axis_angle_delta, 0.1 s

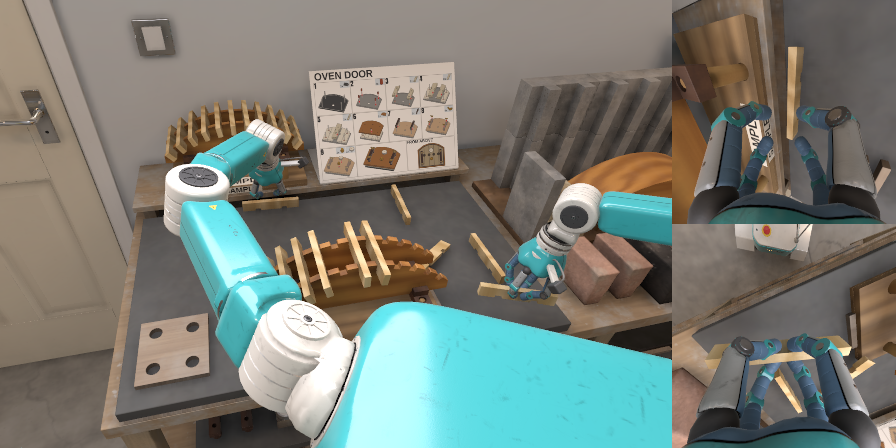R 458 -40 895, -4 17 -98, 60 79 11, 13, tips 0 -13 121, 14 0 123, 0 13 123, -13 0 122. L 633 572 896, 42 21 -88, -24 -91 -33, 41, tips 0 27 123, 27 0 123, 0 -27 123, -27 0 123. Base. Camera -212 160 1551, 74 20 -64, 28 -96 3

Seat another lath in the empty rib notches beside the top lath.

right position: -0.3 2.4 2.1; rotation: 0.16 0.23 -0.96 9.3; gripper: 0.0; thumb: 0.0 2.6 -2.0; index: -3.9 0.0 -3.7; middle: 0.0 -3.9 -3.7; ring: 3.8 0.0 -3.6
left position: 0.0 0.0 0.0; gripper: 4.1; thumb: 0.0 0.0 0.0; index: 0.1 0.0 0.0; middle: 0.0 0.0 0.0; ring: 0.0 0.0 0.0
